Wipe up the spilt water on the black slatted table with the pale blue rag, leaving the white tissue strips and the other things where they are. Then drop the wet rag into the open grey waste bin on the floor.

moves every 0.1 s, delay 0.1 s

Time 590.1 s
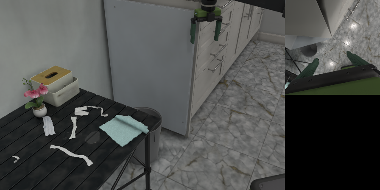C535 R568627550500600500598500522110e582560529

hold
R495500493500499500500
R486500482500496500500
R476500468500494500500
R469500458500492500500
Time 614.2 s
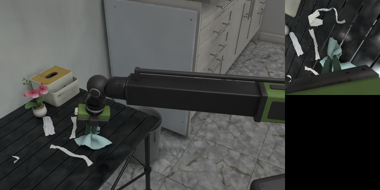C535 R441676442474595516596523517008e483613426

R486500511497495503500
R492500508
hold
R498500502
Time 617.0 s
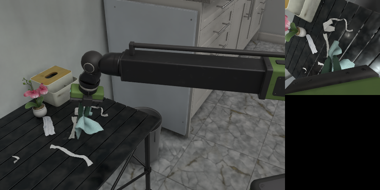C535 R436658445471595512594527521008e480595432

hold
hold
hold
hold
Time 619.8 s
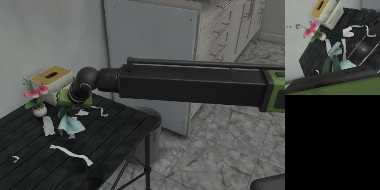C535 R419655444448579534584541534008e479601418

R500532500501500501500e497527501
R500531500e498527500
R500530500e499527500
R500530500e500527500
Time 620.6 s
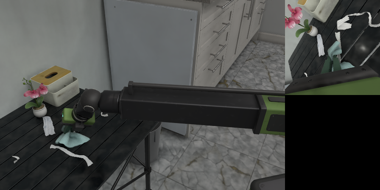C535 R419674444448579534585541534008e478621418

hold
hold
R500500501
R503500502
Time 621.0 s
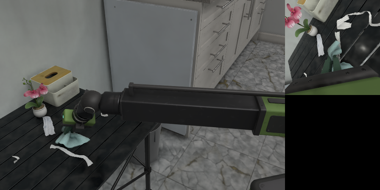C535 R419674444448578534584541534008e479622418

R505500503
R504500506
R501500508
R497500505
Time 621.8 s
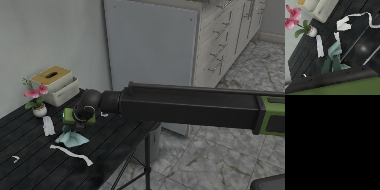C535 R419674446448578534585541534008e479622419

hold
hold
hold
R500498500
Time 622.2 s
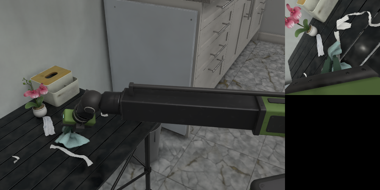C535 R419674445448578534585541534008e479622418

R500492500e501493500
R500483500e501484500
R500474500e501476499
R500467500e503473498
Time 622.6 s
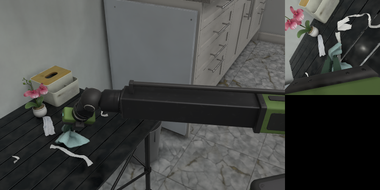C535 R419671445448578534584541534008e479620418

R500466500e504472498
R500466500e504473498
R500468500e502473499
R500469500e501473500
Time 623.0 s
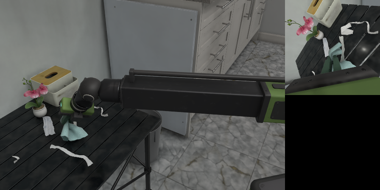C535 R419660445447577535584542535008e480610418

R500471500e500473501
R500477500e497474502
R500486500e498483502
hold
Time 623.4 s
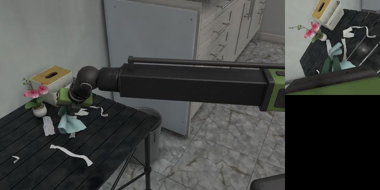C535 R419651444448578534584541535008e479600418

hold
hold
hold
hold
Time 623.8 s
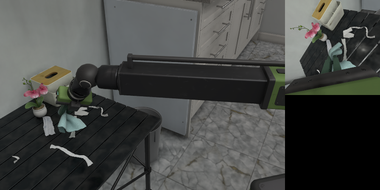C535 R419651444448578534584541534008e479598418

hold
hold
hold
hold
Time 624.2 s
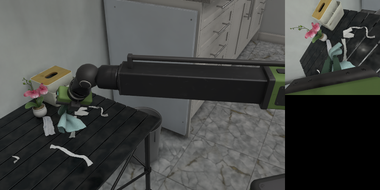C535 R419651444448578534584541534008e479598418

hold
hold
hold
hold
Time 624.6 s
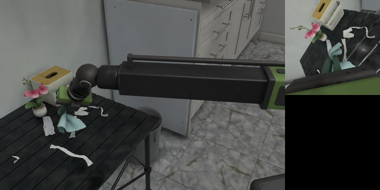C535 R419651444448578534584541534008e479598418

R513502503500498498500
R526504506501496496500
R536505508501494495500
R536506508501494494500
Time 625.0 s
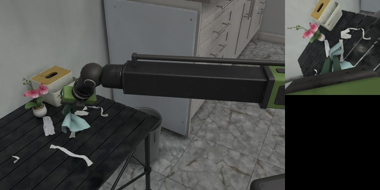C535 R425652446449580533585538537008e482598419

R525505505
hold
hold
hold
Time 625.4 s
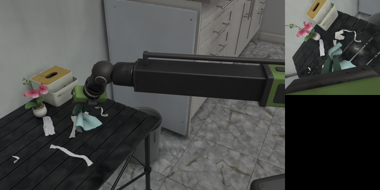C535 R433653447452582532585534541008e490598422

R500500501500500500500
hold
hold
hold
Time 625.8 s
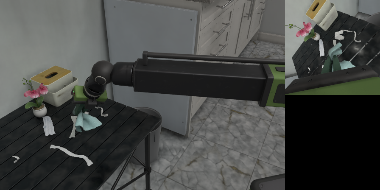C535 R433653448452582532585534541008e490598422

hold
hold
R500502500
R500508500e500508500
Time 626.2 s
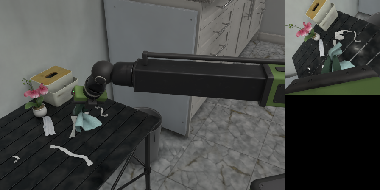C535 R433653448452582532585534541008e490598422

R500516500e500516500
R500525500e498522501
R500532500e496526502
R500534500e496527502
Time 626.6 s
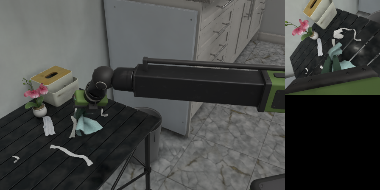C535 R433659448452582531585534541008e490603422

R500533500e497527502
R500532500e498527501
R500530500e500527500
R500525500e503527498
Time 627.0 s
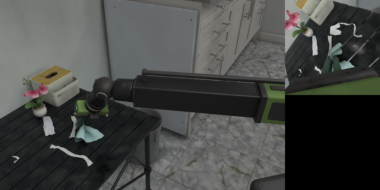C535 R433670448453583531585533540008e489613423

R500516500e503519498
hold
hold
hold
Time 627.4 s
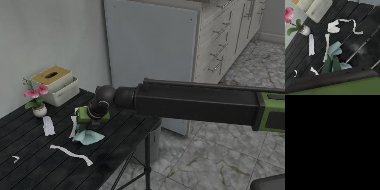C535 R433675448452582532585534541008e490620422

hold
R499500503
R499500506
R503500507
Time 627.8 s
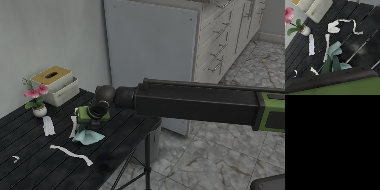C535 R433675448452582532585534541008e490620422

R506500505
R507500499
R504500494
R499500493
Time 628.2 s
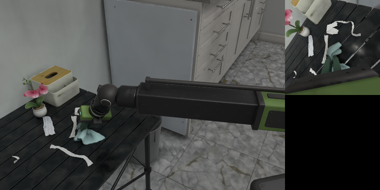C535 R434675449452582532585534541008e491620424

R495500495
hold
hold
hold
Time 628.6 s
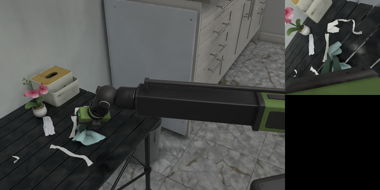C535 R433675447452582532585534541008e490620422

hold
hold
R500498500
R500493500e499493500
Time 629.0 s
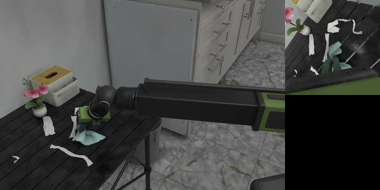C535 R433675447452582532585534541008e490620422

R500486500e499485500
R500477500e501479500
R500470500e502475499
R500466500e503473498
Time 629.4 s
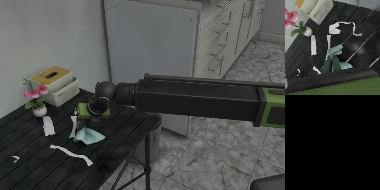C535 R433670447452582532585534541008e490616422

R500467500e502473499
R500468500e501473499
R500469500e501473500
R500469500e500473500
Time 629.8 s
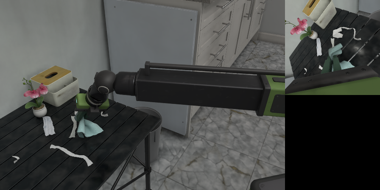C535 R433659447451581532584535541008e491606421

R500469500e500473500
R500469500e500473500
R500471500e499473501
R500476500e496473502
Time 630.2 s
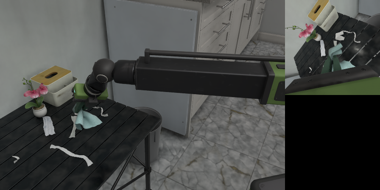C535 R433649447451581532584535541008e491596421

R499483501e497481502
hold
hold
R500500500
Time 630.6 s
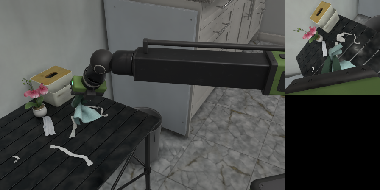C535 R433644447452582532585534541008e490589422

hold
hold
hold
hold
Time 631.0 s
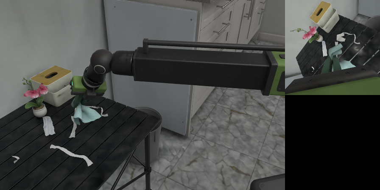C535 R433644447452582532585534541008e490589422

hold
hold
hold
R507501513500499499500
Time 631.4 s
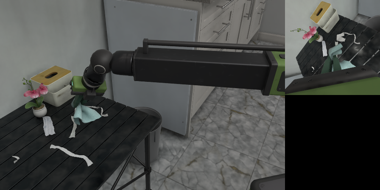C535 R433644447452582532585534541008e490589422

R515503527499499498500
R524505542498500496500
R528506550498500496500
R531507555498500495500
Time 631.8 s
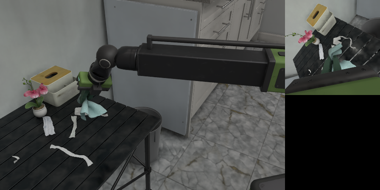C535 R439645457454583530586532540008e493589429

R532507557498500495500
R532507557497500494500
R533507557497500494500
R533507557497500494500
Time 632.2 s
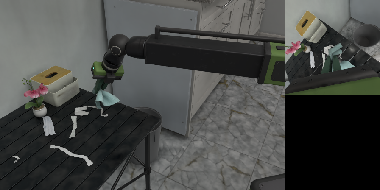C535 R450647478459587528587528540008e500589448

R534506556497500494500
R534506556497500494500
R534506556497500494500
R534507556497501494500
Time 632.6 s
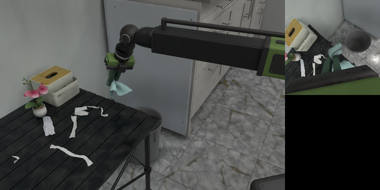C535 R461649498465591524589524539008e506589468

R535507555497501494500
R535506555497500493500
R536506555497500493500
R536506555496500493500
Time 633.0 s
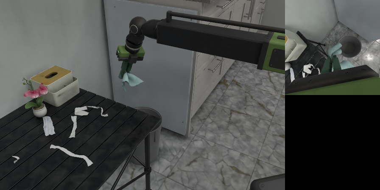C535 R473652517472594521591519537008e512589488

R535505554496500494500
R531504547497500494500
R524503536497500495500
R514502521
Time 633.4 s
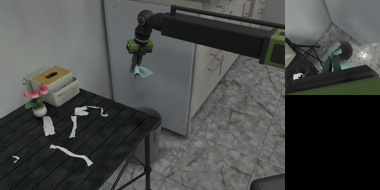C535 R485654535479596516592514537008e518589508

R507501510
hold
hold
hold
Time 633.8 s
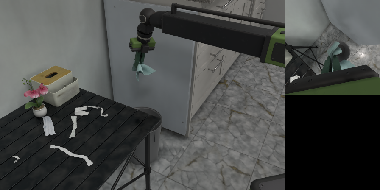C535 R487654539481597515592513537008e520589514

hold
hold
hold
hold
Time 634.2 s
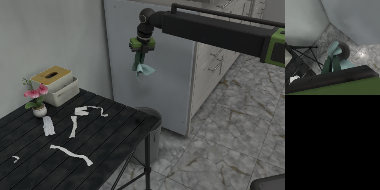C535 R487654539481597515592513537008e520589514

hold
hold
hold
hold
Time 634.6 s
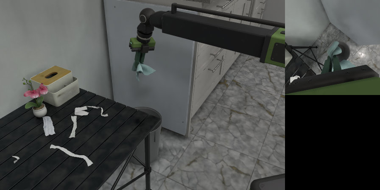C535 R487654539481597515592513537008e520589514

hold
hold
hold
hold
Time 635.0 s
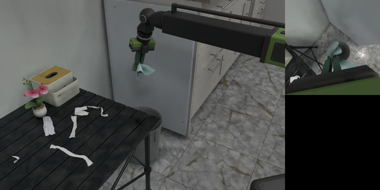C535 R487654539481597515592513537008e520589514

hold
hold
R500502500
R500506500e499506499
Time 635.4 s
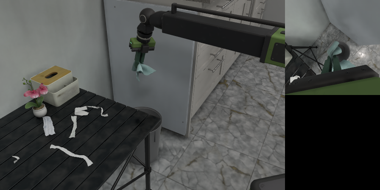C535 R487654539481597515592513537008e520589514

R500511500e499512499
R500517500e499517499
R500522500e498522500
R500527500e497525500
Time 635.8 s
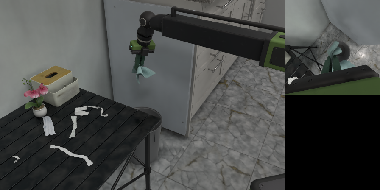C535 R487658539481597515592513537008e520592514

R500532500e496527501
R500533500e496527502
R500533500e497527501
R500533500501500500500e498527501
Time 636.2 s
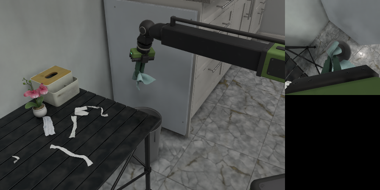C535 R487668539481597514592512537008e519602514

R500533500e498527500
R500534500e499527500
R500534500e499527500
R500533500e500527500
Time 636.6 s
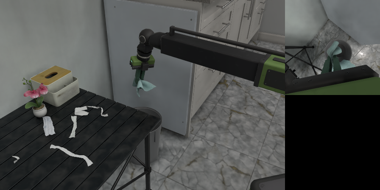C535 R487678539482597514592512537008e519612514

R500533500e500527500
R500533500e500527500
R500533500e500527500
R500533500e500527500
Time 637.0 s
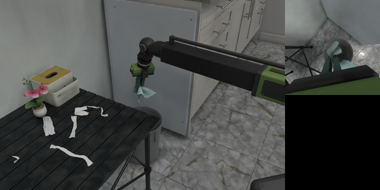C535 R487688539482597514592512537008e519622514

R500533500e500527500
R500532500e500527500
R500533500e500527500
R500533500e500527500
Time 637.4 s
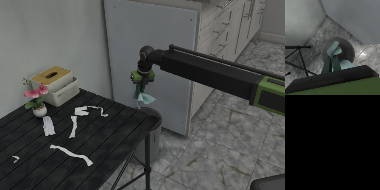C535 R487698539482597514592512537008e519632514

R500533500e500527501
R501532500e500527500
R501533500e500527500
R500533500e499527501
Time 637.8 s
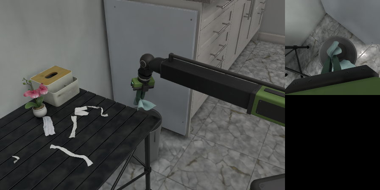C535 R487708539482597514592512537008e519642514

R500532500e499527501
R500530500e500527499
R500525500e502526498
R500519500e502520499
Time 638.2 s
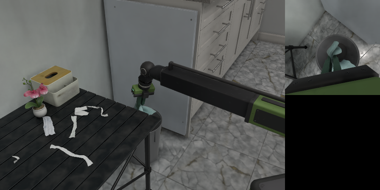C535 R487718539482597515592512537008e519652514

R500511500e501512499
hold
hold
hold
